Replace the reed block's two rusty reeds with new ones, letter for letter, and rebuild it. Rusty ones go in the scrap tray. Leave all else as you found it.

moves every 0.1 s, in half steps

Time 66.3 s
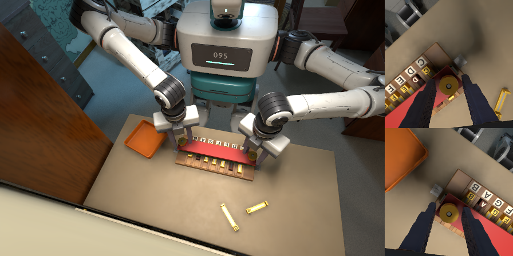C558 R480657333500600500600500508044e429564383 L540657317500600500568500427044e613599330

R500500500500606500500
R500500500500606500500e515484506
R500500500500606500500e500500498
R498500500500606502500e495504497
R500500500500606502500e500502498
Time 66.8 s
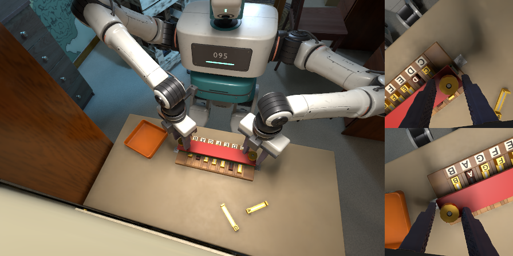C558 R480657333500600500560500420044e433561384 L540657317500600500568500427044e613599330

R502500500500608500500e502500500
R500500500500600500500e504496501
R500500500500562500500
hold
hold
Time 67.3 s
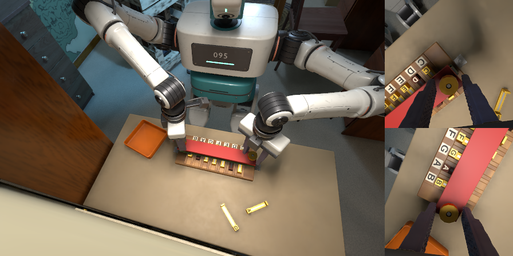C558 R480657333500600500506500400044e434560384 L540657317500600500568500427044e613599330

hold
R500500500500500500460 L500500500500500500460
R500500500500500500460 L500500500500500500460
R500500500500500500460 L500500500500500500460
hold
R500500500500500500460 L500500500500500500460
L500500500500500500490
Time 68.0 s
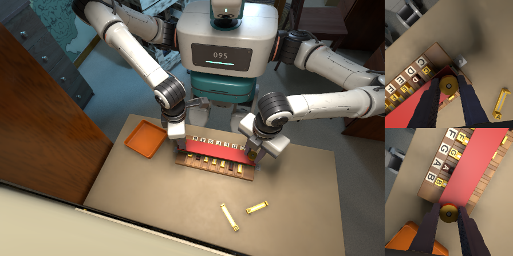C558 R480657333500600500505500400030e434560384 L540657317500600500568500427030e613599330

R500500500500476500500 L500500500500476500490
R500500500500436500500 L500500500500436500490
R500500500500408500500 L500500500500408500500e501486504
R500500500500400500500 L500498500500400500500
R500498500500398500500 L500498500500398500500
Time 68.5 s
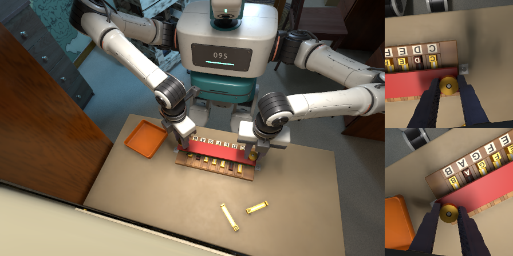C558 R480657333500600500569500427030e429565382 L540657317500600500599500488030e613597330

R500498500500398500500 L500498500500398500500
R500498500500398500500 L500498500500398500500e501486504
R500498500500398500500 L500498500500398500500
R500498500500400500500 L500498500500398500500
R500498500500400500500e487522494 L500498500500398500500e501484506
